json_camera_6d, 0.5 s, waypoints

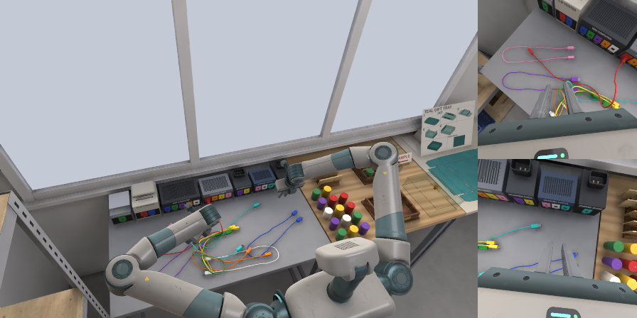R 215 177 1526, -12 45 88, 95 -19 23, 22. L -209 339 1319, -39 50 77, 46 -62 63, 30. Base. Camera 1348, 3 -71 -71
{"right": {"position": [0.215, 0.177, 1.526], "rotation": [-0.273, -0.872, 0.406, 0.954, -0.192, 0.230], "gripper": 0.022}, "left": {"position": [-0.209, 0.339, 1.319], "rotation": [-0.800, -0.600, -0.012, 0.457, -0.623, 0.634], "gripper": 0.030}, "base": [0.000, 0.000, 0.000]}

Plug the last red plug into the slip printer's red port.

{"right": {"position": [0.215, 0.177, 1.526], "rotation": [-0.273, -0.872, 0.407, 0.954, -0.192, 0.230], "gripper": 0.022}, "left": {"position": [-0.401, 0.384, 1.356], "rotation": [-0.875, -0.374, -0.307, 0.052, -0.704, 0.708], "gripper": 0.030}, "base": [0.000, 0.000, 0.000]}
